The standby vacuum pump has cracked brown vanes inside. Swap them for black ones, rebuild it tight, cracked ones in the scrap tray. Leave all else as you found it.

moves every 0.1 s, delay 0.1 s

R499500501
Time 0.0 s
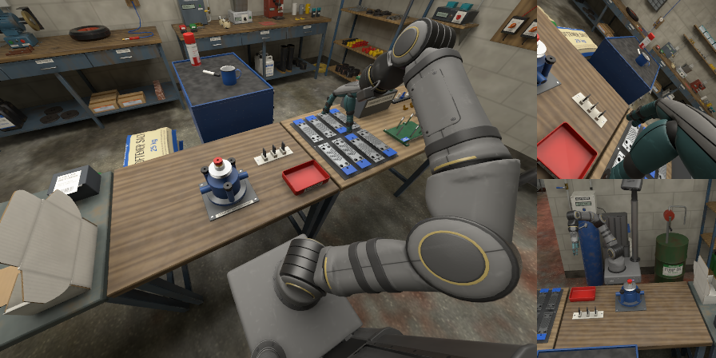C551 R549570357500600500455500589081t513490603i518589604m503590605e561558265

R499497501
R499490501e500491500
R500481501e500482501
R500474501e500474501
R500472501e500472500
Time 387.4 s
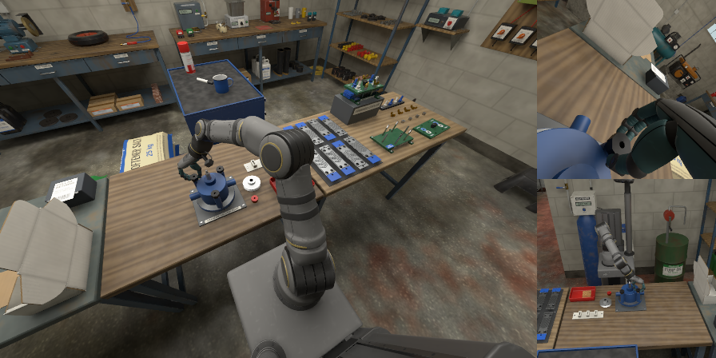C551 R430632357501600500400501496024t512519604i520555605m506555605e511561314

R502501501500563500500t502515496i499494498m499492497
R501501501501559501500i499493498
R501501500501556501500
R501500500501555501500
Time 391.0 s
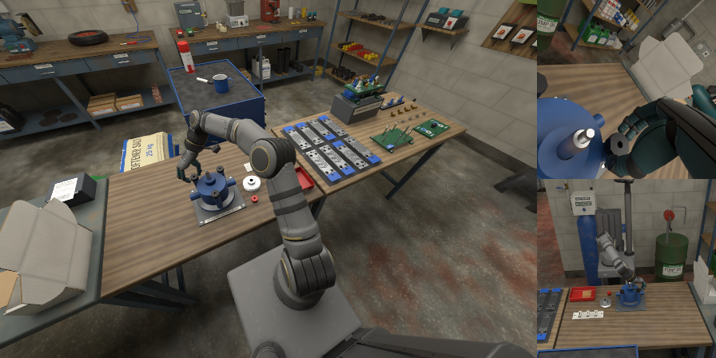C551 R431631357500600500429500430029t513518604i520560605m505559605e505574324

R501500500i500496500m501495500
Ri500496500m501500500
Ri500496500
Rt500502500i499500500m500498499
Rt500507499i499498499m500495499
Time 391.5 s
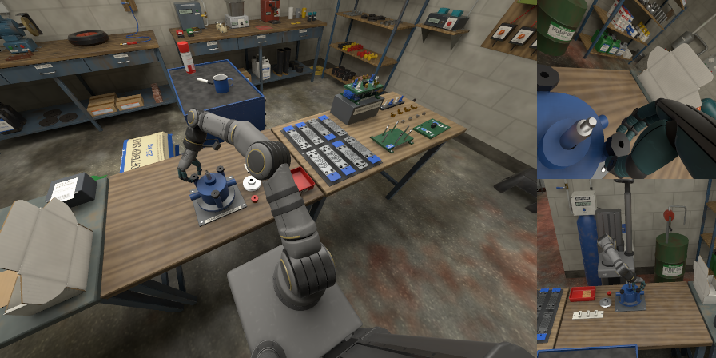C551 R431632357500600500434501425028t513516604i520556605m506557605e502577325

Rt501513498i499495499m499493498
Rt501513497i499494498m499492497
R501500501500508500500
R500499501500528500500t500511498i499493499m500492498
R500499501500549500500t500510498i500494499
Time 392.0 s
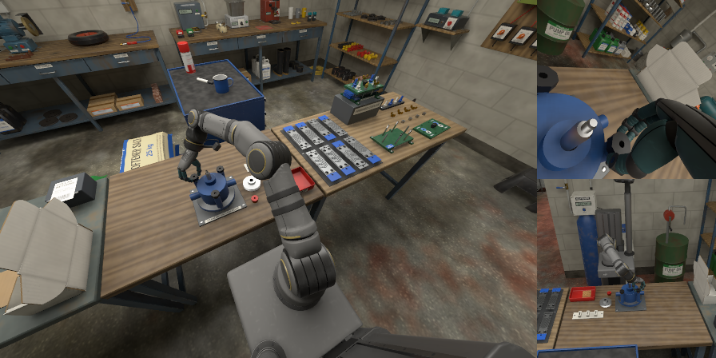C551 R431632357501600500431501428024t513520604i519556605m505556605e503577325

R500499501500563501500t500512498
R501500501500569501500t500512497
R502500501500570501500t500513497
R502501501500569500500t501515497m499492497
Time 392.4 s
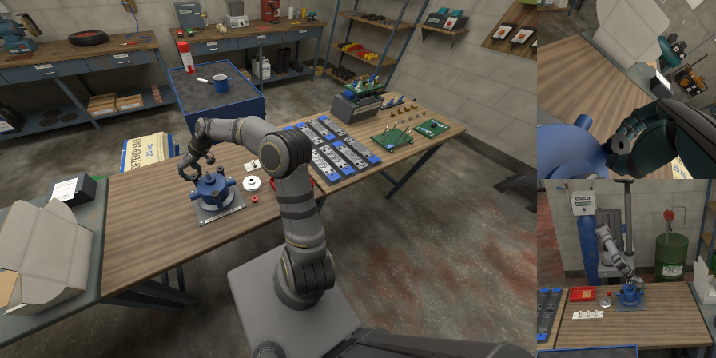C551 R430632357501600500401501487023t512519604i520554605m506555606e510563316

R502501501500565500500t502516496i499494498m499491496
R502500501500561500500
R501500501501557501500m500490496
R501500500501555501500i498492498
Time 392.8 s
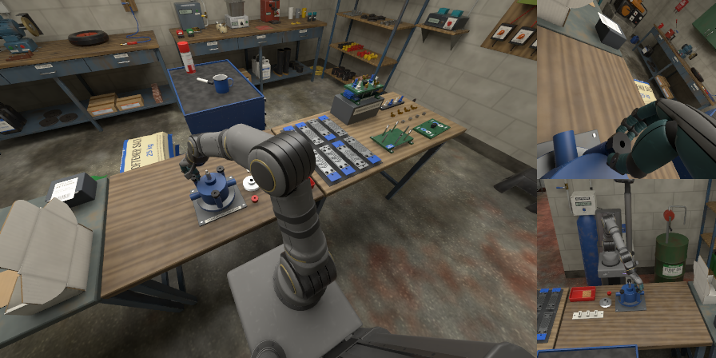C551 R431632357501600499418502557023t512520604i520555605m505556605e508553299

R501500500501555501500
R501500500501560500500
R501499501501565499500
R501499501502569498500
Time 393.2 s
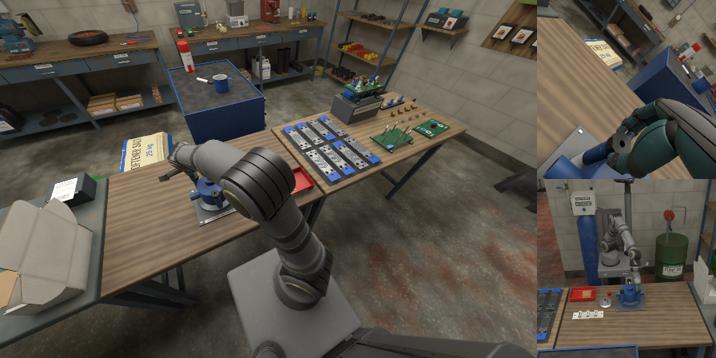C551 R431632357499600497467502595023t512520604i520556605m505556605e499553288

R501499501502571498500
R501499500502571498500
R501499500502571499500t501510498i499495499m500494498
R500499499501570499500t500503500i500499500m500499500
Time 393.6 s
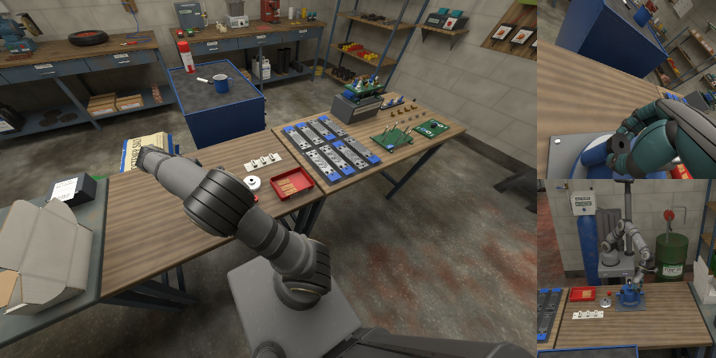C551 R431632358499600499545501590023t513519604i520555605m505555605e484561286

R500500499500563499500t501500500i500501500m500501500
R500500498500541499500t501499500i500502500m500502500
R501501498500513499500t501498500i500503500m500502500
R501500498500478500500t500497500i500503500m500502500
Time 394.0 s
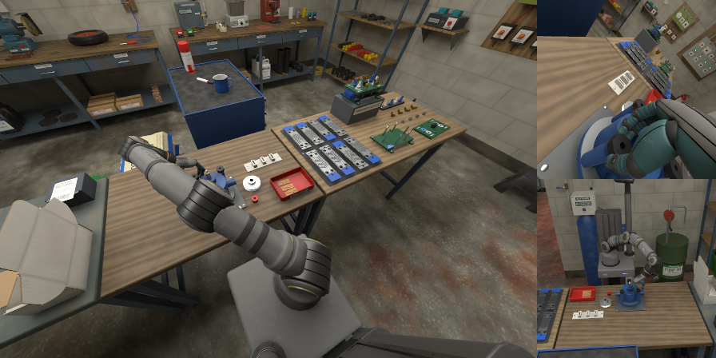C552 R431632358500600500589500546027t513518604i520557605m506558606e472579294

R501499500500452500500t500495500i500508500m500507499
R501499500499434500500t500497500
R501500500500426500500i500505500m500505499
R501500499500422500500m500501500
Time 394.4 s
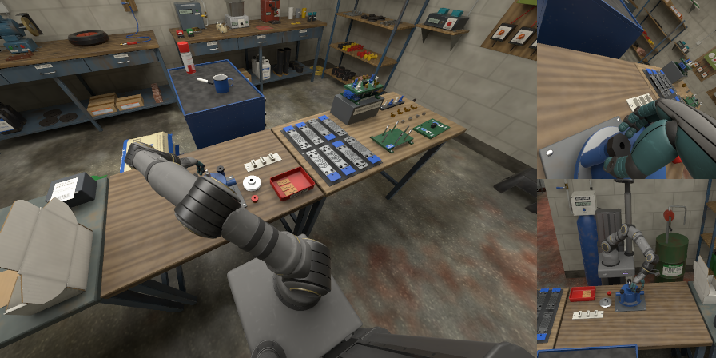C551 R431632358500600500564500577036t513514604i520563605m506563605e477569288

R500500498500423500500
R500500498500428500500
R500500499500434501500
R501499500501439501500
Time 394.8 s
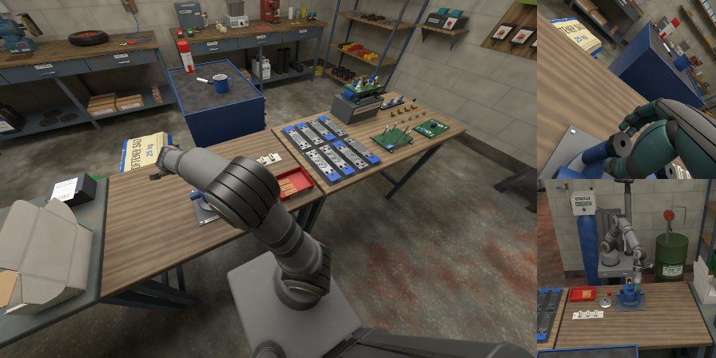C551 R431632357501600499483502599038t513514604i520565605m506565605e493555286

R501498502501443501500
R501497503501445501500
R500498503500443501500
R500497502499439502500
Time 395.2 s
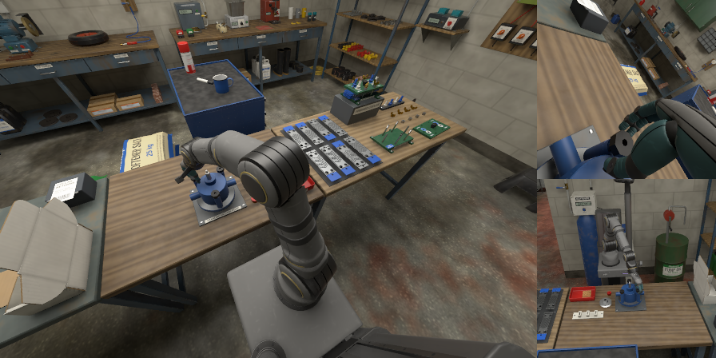C551 R431633357503600500421502561038t513514604i520565605m506565605e504552294

R499497502499433503500
R499496502498428503500
R499496502498424503500t500505500i500495500m500495500
R500497502498422502500
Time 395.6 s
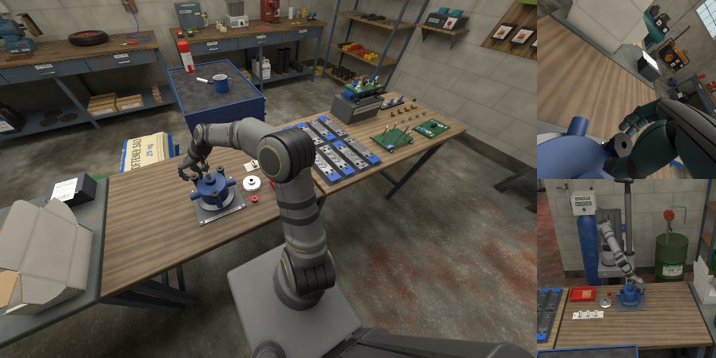C551 R431632357502600501400503491038t513514604i520565605m506564605e510558310

R502499502498433502500t500505500i500495500m500495500
R503500502498457501500t500499500i500494500m500495500
R503501501498479500500i500495500m500495500
Ri500494500m500495500
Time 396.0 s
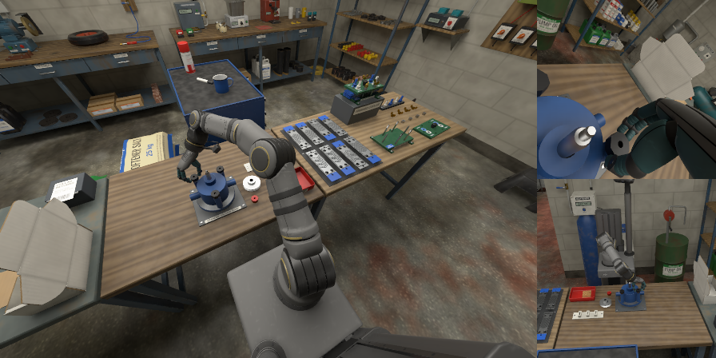C551 R431632357500600501426501432029t513517605i520559606m506559605e505574324

Rm500495500
Rt500504499i500498499m500499499
R502500501500500500500t500511498i499495498m500496498
R502500501500503500500t501516497i499493498m499494497
R501499501500522500500t501516497i499492498m499493497
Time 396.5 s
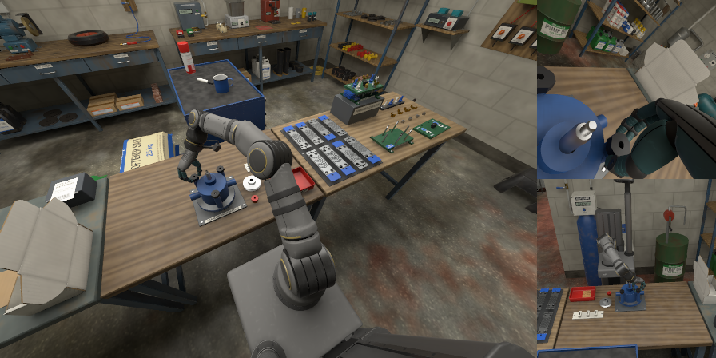C551 R431632357500600500431500428026t513517604i520555606m506555605e503576325

R500499501500546500500t500513498
R500499501500565500500t500510498i499493498m500494498e525447459
R501499501500574500500
R502499501500575500500t501512497
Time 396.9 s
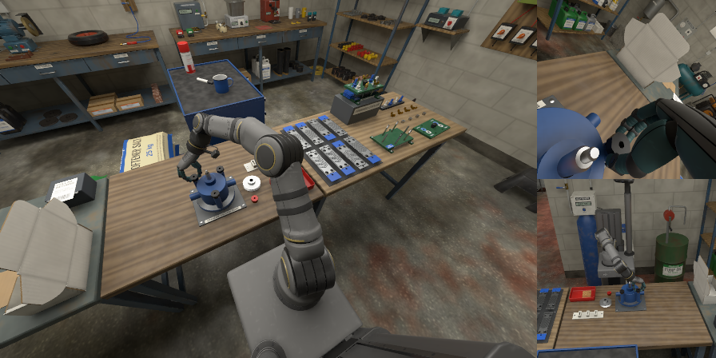C551 R430632357501600500409501459023t513519604i520554605m505555605e509567319

R503500502501572500500t502514497m500494498
R503500501501567501500t503515497i499493498m500492498
R502500501501561501500t503515496m500491497
R501499500501557502500i498491498
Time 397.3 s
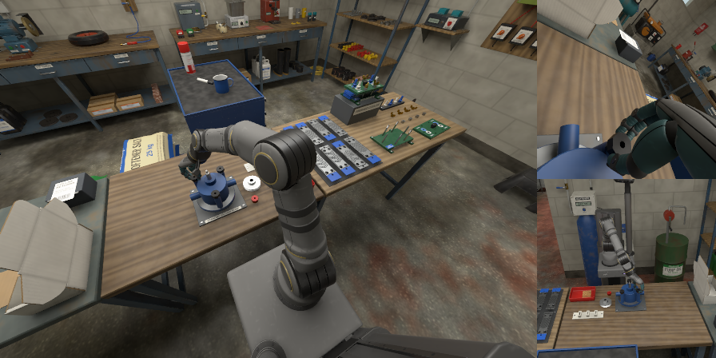C551 R431632357502600499408502539023t512520604i521555605m506556605e508554302

R501500500500557501500i498490497
R501499500501559500500
R501499500501563499500
R501499501502568499500
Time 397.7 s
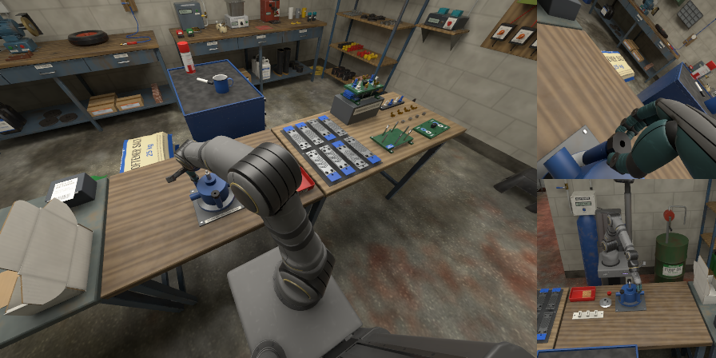C551 R431632357500600497450502587022t512521604i521555605m506556605e500552289

R501499501502573498500
R501499500502577498500
R501499500502578498500t501509498i498494498m499494498
R500499499502579499500t500503500i500499500m500499500
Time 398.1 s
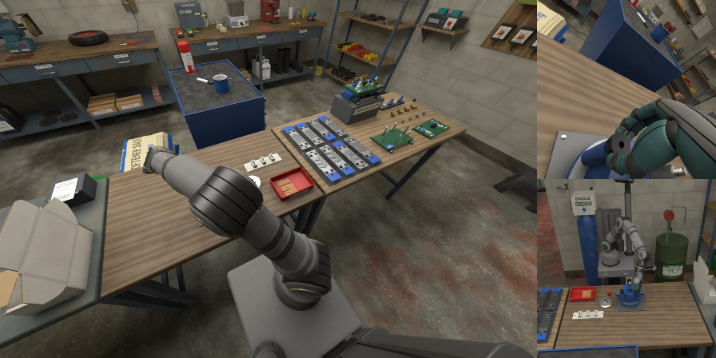C551 R431632358499600498527502596023t513519604i521554605m506555605e485560285

R500499498501570499500t500501500i500502500m500502500
R500500498500546499500t501500500i501503500m501503500
R501500498499515499500t501499500i500503500
R501500499499479500500t501498500i500503500m500502500
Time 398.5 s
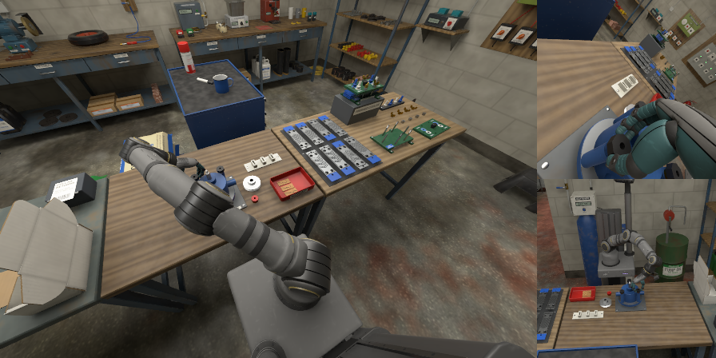C551 R431632358500600501587500549026t512518604i521556605m506558606e471579293

R501499500500452500500t500494500i500509500m499507500
R501499500500434500500t500496500i499509500
R501500499500426500500i499506500m499505500
R501500498500422500500i499501500m500501500
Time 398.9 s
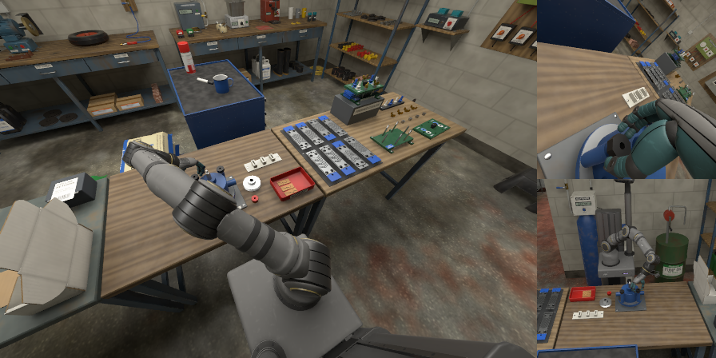C551 R431632358500600500564500577037t513514604i521563605m506564606e476569287

R500500498500423500500
R500500498500428500500
R500500499500434501500
R500499500501439501500
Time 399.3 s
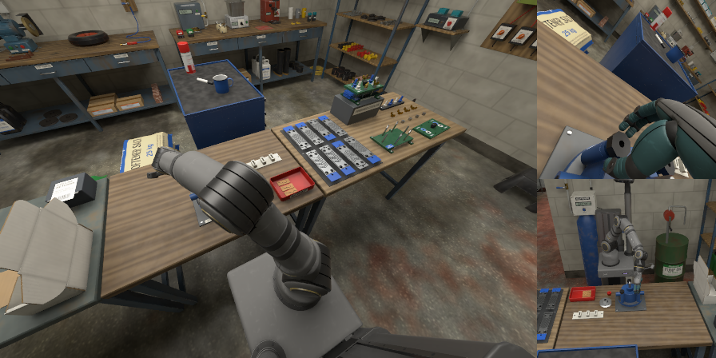C551 R431632358501600498484502599039t513514604i520565605m506565606e493555285

R501498502501443501500
R501498503501445501500
R500498503500443501500
R499497502499439502500
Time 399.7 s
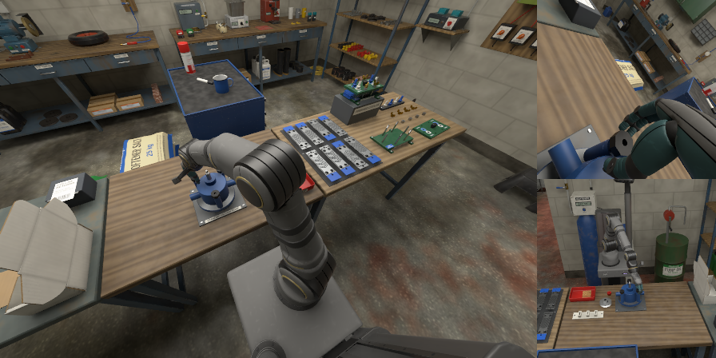C551 R431633357502600500426502567039t513514604i520565605m506565606e504552294

R499496502499433503500
R499496502498428503500
R499496502498424503500t500505500i500495500m500494500
R500497502498422502500
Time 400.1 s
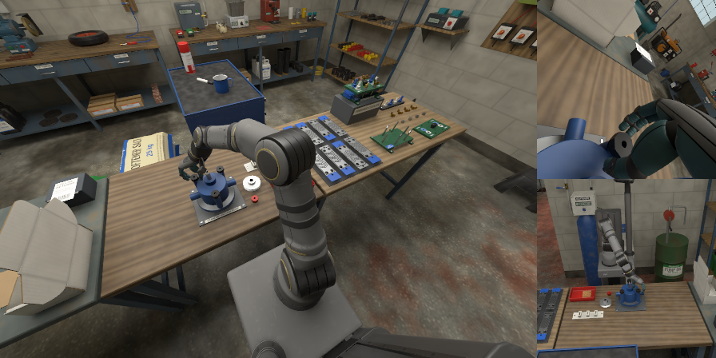C551 R431633357503600501400503501039t513514604i520565605m506565606e510558309

R502499502498433502500t500505500i500495500m500494499
R503501502498457501500t500499500i500495500m500494499
R503501501498479500500i500495500m500494500
Ri500495500
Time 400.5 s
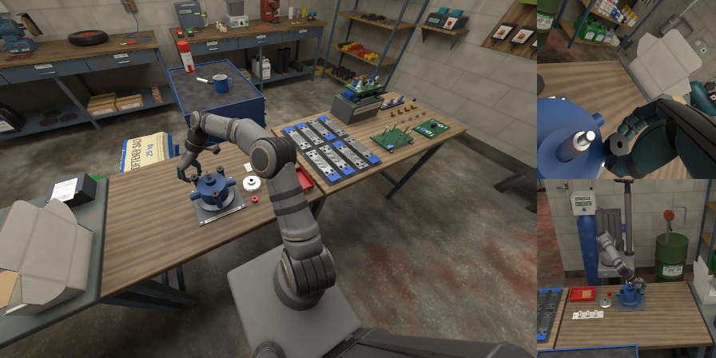C551 R431632357500600501426501432029t513517604i520559605m506558605e504574323

Rt500503500i500499500m499500500
Rt500510499i499497499m500497498
Rt501516497i499494498m500495497
R501500500500503500500t501515496i499493497m500493497
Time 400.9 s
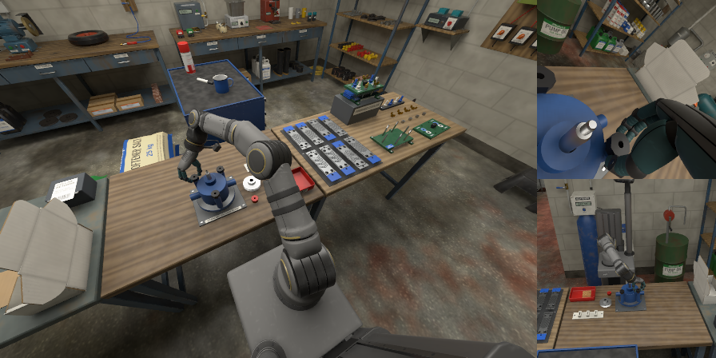C551 R431632357500600500431500428026t513518604i520557606m505556605e503576325

R501499500500522500500t501516496i499491497m499491497
R500499500500546500500t501515496i499491498
R500499500500565500500
R501500501500574500500
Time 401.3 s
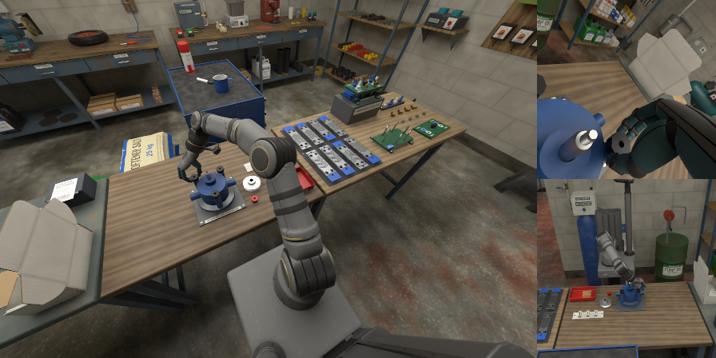C551 R431632357501600500418501442023t513520604i520555605m505555605e506571322

R502500501500574500500
R502500501501572500500
R502500501501567501500
R502500501501562501500
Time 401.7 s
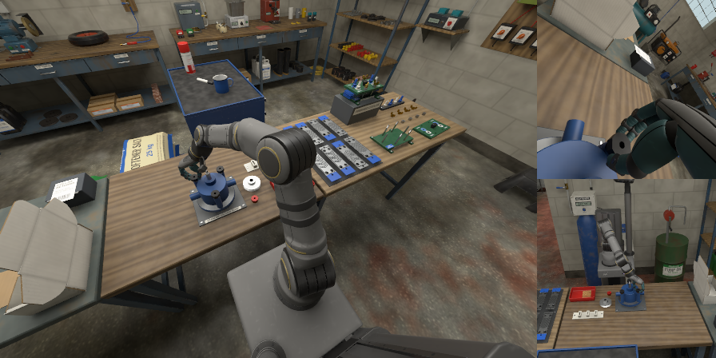C551 R431632357502600499402502521023t512520604i520555605m505555605e510556306

R502500500501557501500
R501500500500557501500
R501499500501559500500
R501499500501563500500
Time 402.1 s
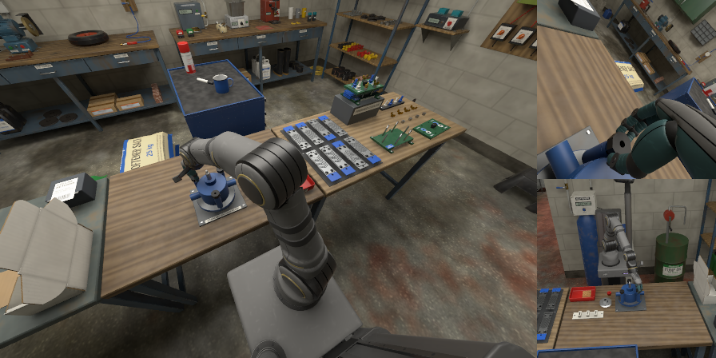C551 R431632357500600498437502577023t512520604i520555605m505556605e502552292

R501499501502568499500
R501499501502574499500
R501499500502577498500
R500499500502578498500t501510498i499495498m500495498
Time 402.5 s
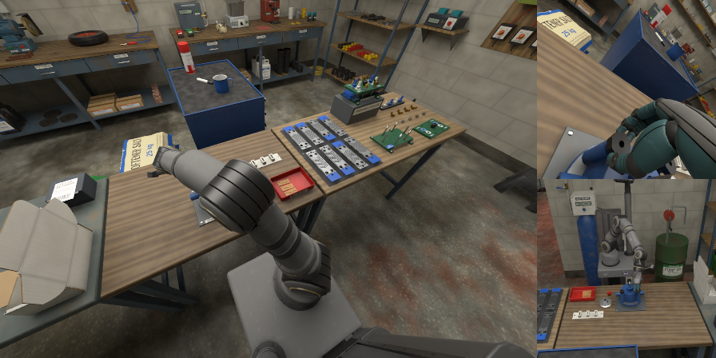C551 R431632358499600498505502600023t513520604i520555605m505555605e489557285

R500499499501578498500t500503500i500499500m500499500
R500500499501570499500t500501500i500502500m500501500
R500500498500546499500t501500500i500503501m500502500
R501501498499516499500t501499499i500503500m500502499
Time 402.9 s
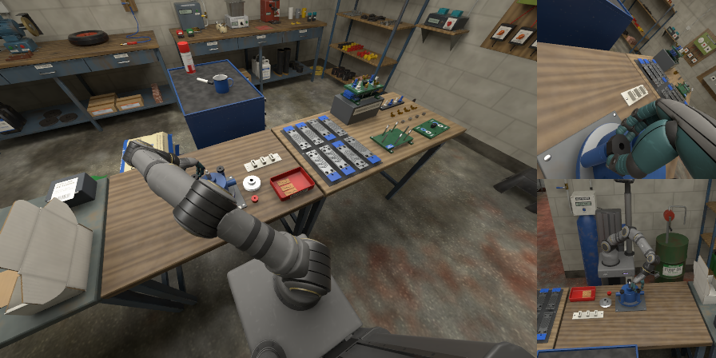C551 R431632358499600500580501560025t512518604i520555605m505556605e473574291

R501500498499482499500t501498500i500503500m500502500
R501499499500458500500t500494500i500508500m500506500
R501499500500441500500t500496500m500507500
R501499500500434500500i500505500m500505500
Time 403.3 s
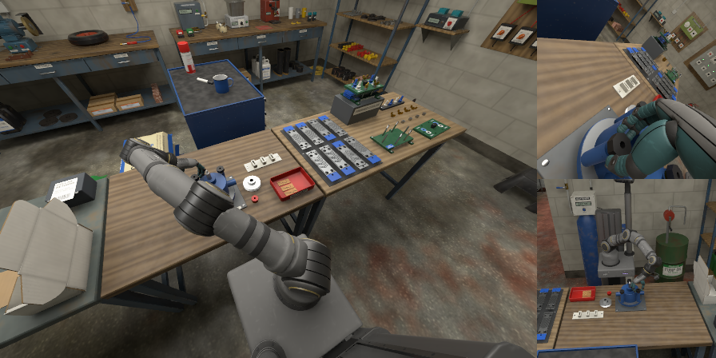C551 R431632358500600500583500556029t513517604i520559605m505559605e473574290

R500500499500430500500m501502500
R500500498500429500500
R500501498500429500500
R500500499500431500500
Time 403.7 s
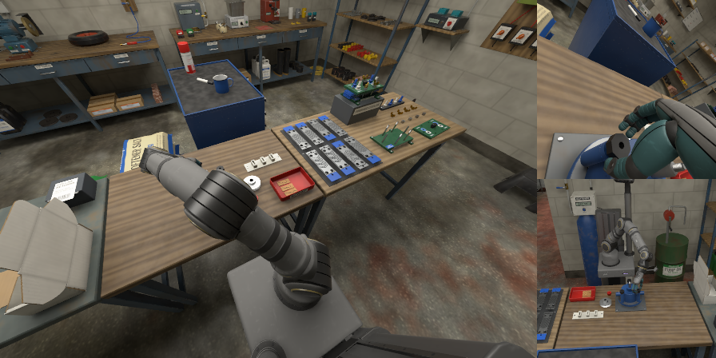C551 R431632358500600499515501599038t512514604i520565606m505565605e487559284

R500500500501436501500
R501498501501441501500
R501498502501444501500
R501498503501445501500
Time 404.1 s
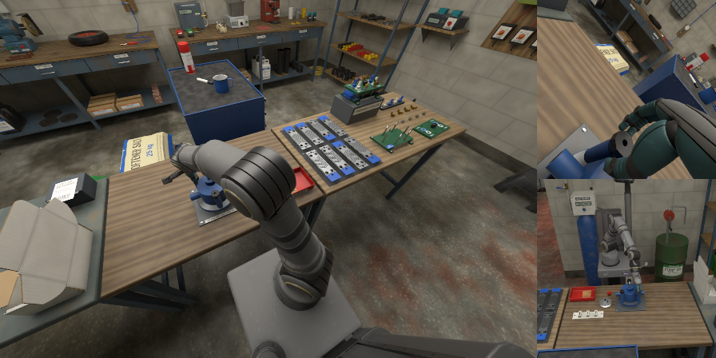C551 R431633357501600499444502583038t513514604i520565606m506565605e500552290

R500497503500443502500
R499497502499439502500
R499496502498434503500
R499496502498431503500
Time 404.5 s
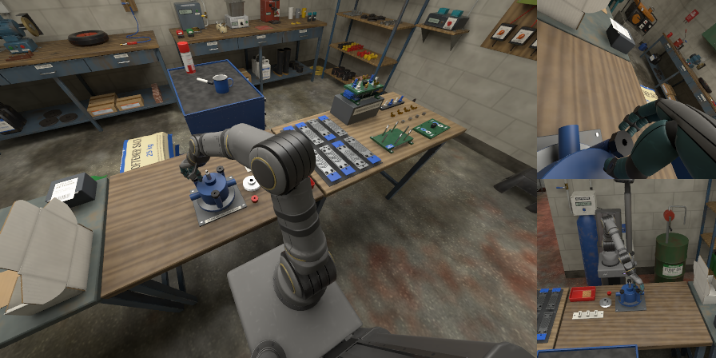C551 R431633357503600501406503533038t513514604i520565606m506565605e509554302

R500497502498429503500t500503501i500496500m500497500
R501498502498429502500t500505501i500494500m500495500
R502500502498435501500t500505500m500495500
R503501501499454500500t500505500i500494500m500495500
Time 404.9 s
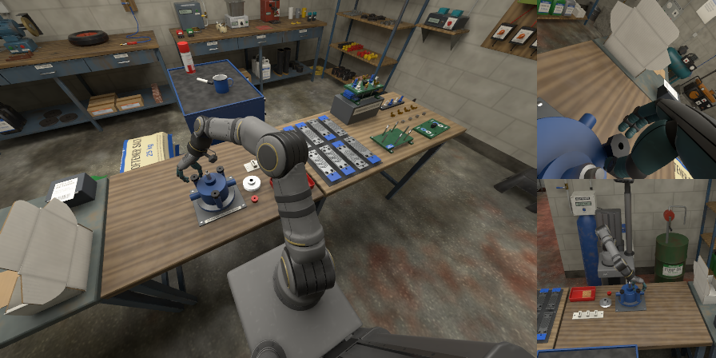C551 R430632357501600501410501456034t513516605i520562606m506563605e508567319

Rt500500499i500494500m500495500
Ri500494500m500495500
Rt500499500i500499500m500495500
Rt500505499i499497499m500499499
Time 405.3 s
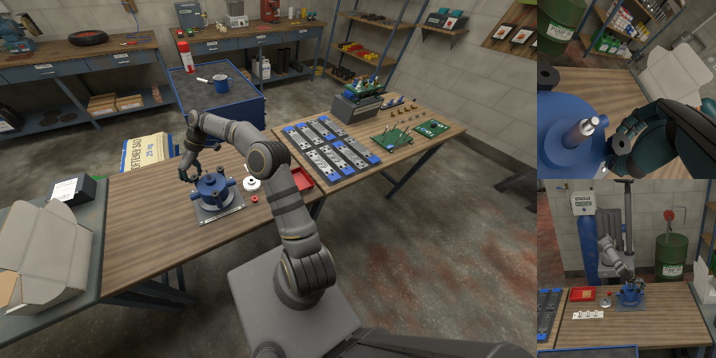C551 R431632357500600500434500425027t513517604i521556606m506557605e502577325

Rt501512498i499495498m500497498
R501499501500514500500t501515497i499492498m499494497
R500499501500535500500t500511498i499493498m499495498
R500499501500554500500m500494498
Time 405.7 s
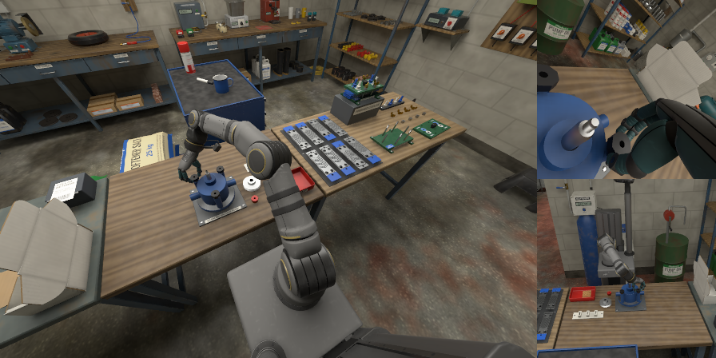C551 R431632357501600500429501429023t513520604i521555605m505556605e503577325

R500499501500565500500t500511498i498493498
R501499501500569501500
R501500501500571501500t501513497
R502500501501568501500t502515496i499493498m499494498
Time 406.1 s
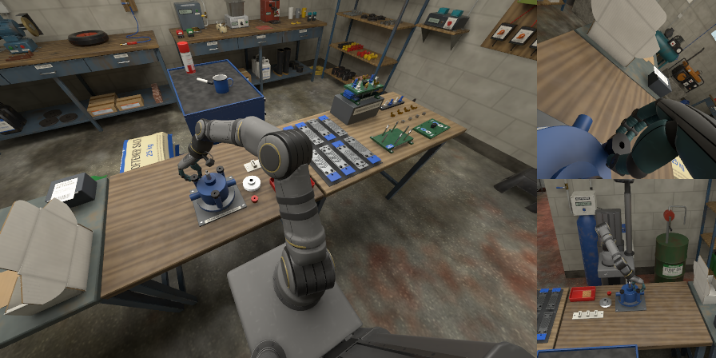C551 R431632357501600500400501492023t512519604i520554605m506556605e510562315

R502500501501564500500t503516496i499492498m499493498
R502500501501559501500
R501500501500556501500
R501500501500555501500m500492497
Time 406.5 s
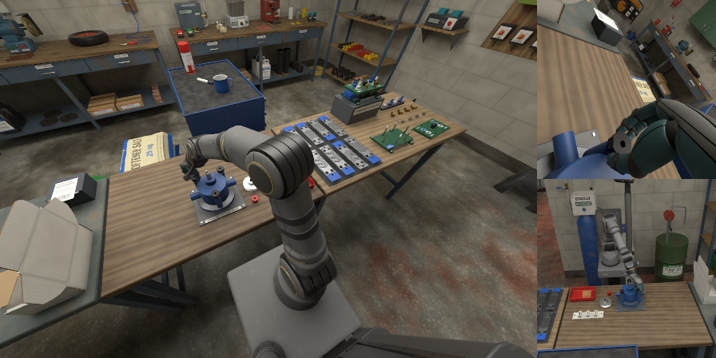C551 R431633357501600499420501560023t512521604i520555606m505556605e507553298

R501500501500557500500
R501499501501562500500
R501499501502567499500
R501499501503570498500
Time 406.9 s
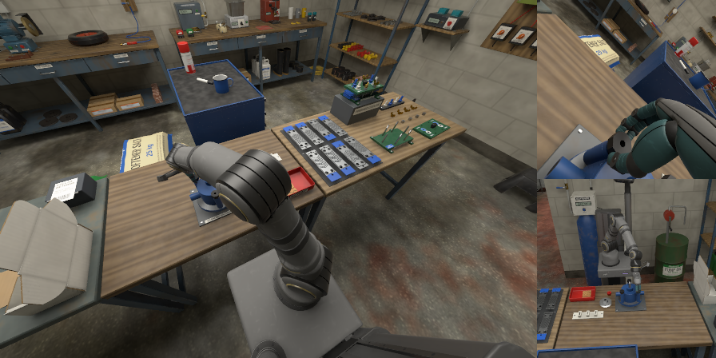C551 R431633357499600497472503596023t512521604i521555606m505557605e497553288

R501499501502571498500
R501499501502571498500
R501499500501571499500t501507499i499495499m500496499
R501499500501571499500t500501500i500501500m500501500
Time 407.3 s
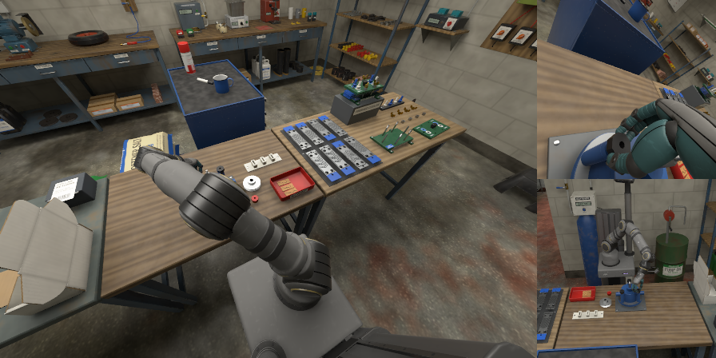C551 R431632358499600499550501587023t513520604i520554605m505556605e482563285

R501500499500558499500t501500500i500502500m500502500
R501500498500534499500t501499500i500503500m500502500
R501501498500502500500t501499500i500503500m500502500
R501500499500469500500t500498500i500503500m500502500
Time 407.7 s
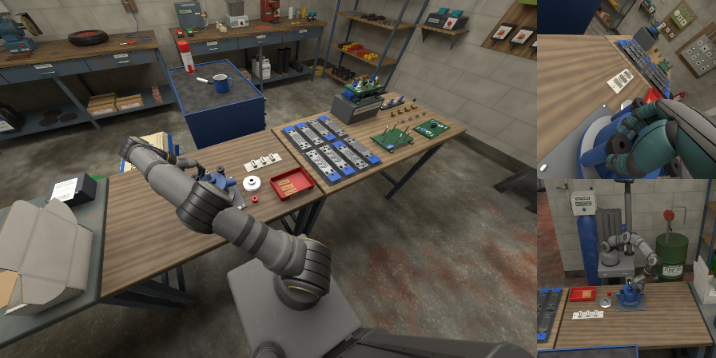C551 R431632358500600500589500545027t513518604i521557606m505559605e471579294

R500499500500445500500t500495500i500509500m500506500
R501499500500431500500t500496500i500507500
R501500500500425500500
R500500499500423500500i499501500
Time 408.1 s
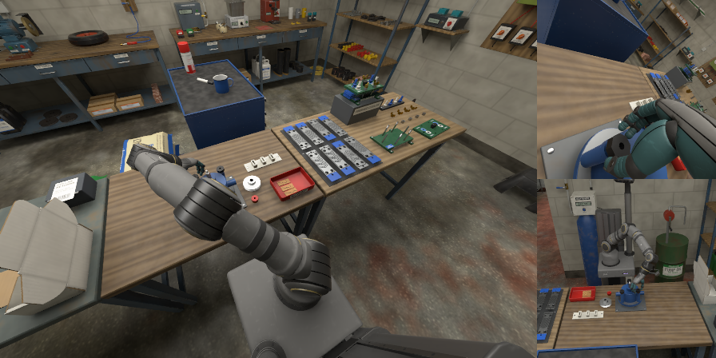C551 R431632358500600500550500586037t513514605i521565606m505564605e477567287

R500500498500425500500
R500500498500429500500
R500500499500434500500i500499500
R501499501501439501500
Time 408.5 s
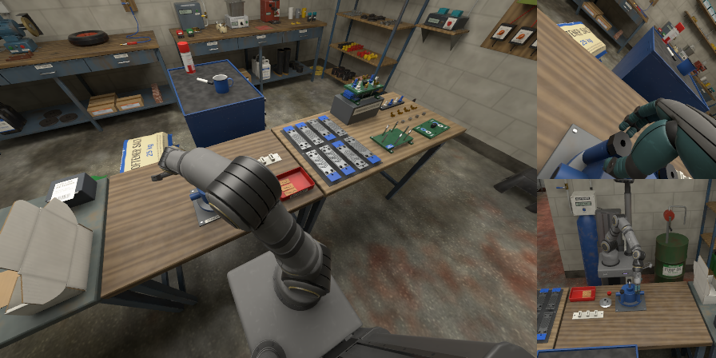C551 R431633357501600498469502595039t513514604i520565606m505565605e494555286

R501498502501443501500
R501497503501444502500
R500497503500442502500
R499497503499437502500
